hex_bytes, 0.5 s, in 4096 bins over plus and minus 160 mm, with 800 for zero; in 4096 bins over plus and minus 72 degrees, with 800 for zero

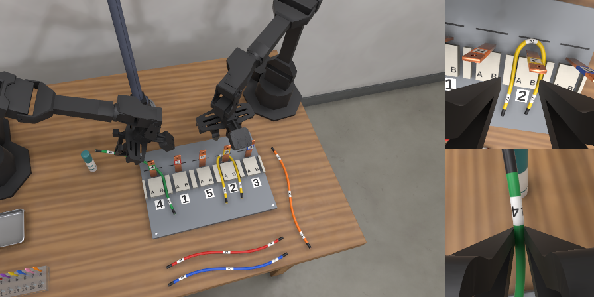R -236 909 487, -59 80 -9, -13 2 99, 7. L 63 828 506, 0 100 -2, 93 1 38, 30. Camera 999, 7 87 49, 100 -8 0

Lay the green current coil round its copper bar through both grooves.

7A14AD75DA967E7421FFF8018068008008008008BA
